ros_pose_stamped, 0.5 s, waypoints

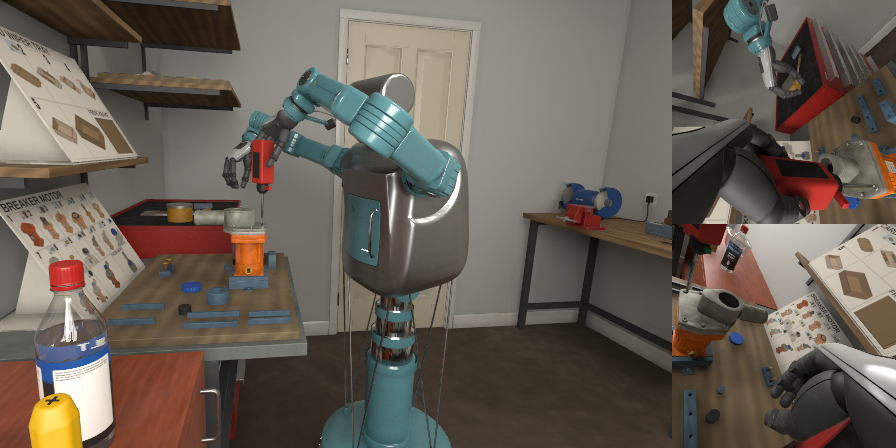R 449 -245 267, 0 0 -100, 91 42 0, 13, tips 15 33 124, 24 61 125, 6 61 125. L 443 29 352, 41 7 -91, -31 95 -7, 36, tips 16 -20 124, 22 -71 125, 5 -71 125. Base. Camera 704 1027 392, -42 -89 -19, -91 42 3
right_pose: {position: {x: 0.4493, y: -0.2453, z: 0.2668}, orientation: {x: 0.539, y: 0.842, z: 0.001, w: 0.002}}
right_gripper: {position: 0.0133}
right_thumb: {thumb_x: 0.0154, thumb_y: 0.0327, thumb_z: 0.1244}
right_index: {index_x: 0.0239, index_y: 0.0609, index_z: 0.1252}
right_middle: {middle_x: 0.0058, middle_y: 0.0610, middle_z: 0.1254}
left_pose: {position: {x: 0.4430, y: 0.0288, z: 0.3522}, orientation: {x: -0.162, y: 0.963, z: 0.001, w: 0.216}}
left_gripper: {position: 0.0362}
left_thumb: {thumb_x: 0.0160, thumb_y: -0.0197, thumb_z: 0.1244}
left_index: {index_x: 0.0216, index_y: -0.0710, index_z: 0.1250}
left_middle: {middle_x: 0.0047, middle_y: -0.0707, middle_z: 0.1252}
base: {forward: 0.0000, left: 0.0000, turn_left: 0.000}

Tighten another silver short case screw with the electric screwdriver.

right_pose: {position: {x: 0.4500, y: -0.2453, z: 0.2665}, orientation: {x: 0.539, y: 0.842, z: 0.001, w: 0.002}}
right_gripper: {position: 0.0130}
right_thumb: {thumb_x: 0.0155, thumb_y: 0.0330, thumb_z: 0.1244}
right_index: {index_x: 0.0238, index_y: 0.0609, index_z: 0.1252}
right_middle: {middle_x: 0.0058, middle_y: 0.0617, middle_z: 0.1255}
left_pose: {position: {x: 0.4437, y: 0.0291, z: 0.3452}, orientation: {x: -0.162, y: 0.964, z: 0.004, w: 0.212}}
left_gripper: {position: 0.0212}
left_thumb: {thumb_x: 0.0212, thumb_y: -0.0469, thumb_z: 0.1173}
left_index: {index_x: 0.0215, index_y: -0.0536, index_z: 0.1202}
left_middle: {middle_x: 0.0046, middle_y: -0.0647, middle_z: 0.1235}
base: {forward: 0.0000, left: 0.0002, turn_left: 0.000}
